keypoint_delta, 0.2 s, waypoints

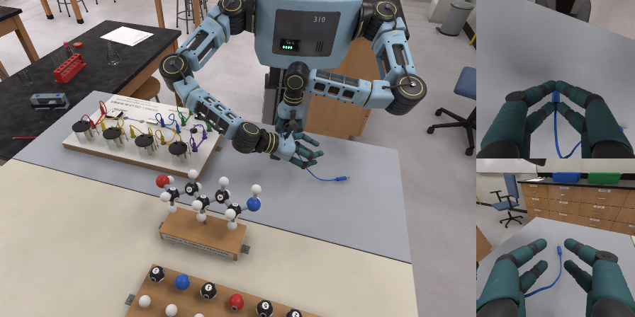R 238 612 647, 94 34 10, 11 0 -99, 23, tips 19 -20 131, 19 20 131, -19 20 131, -19 -20 131. L 179 656 792, 0 100 3, 100 0 0, 0, tips 19 5 130, 19 -5 130, -19 -8 131, -19 9 130. Base. Camera 1585, 1 70 71, 100 -2 0

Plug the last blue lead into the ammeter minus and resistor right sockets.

R570524481498494511502494520i500500500m500500500r500500500 L501500500499500500499500500t500491495i500516491m500519490r500482491 B500500500
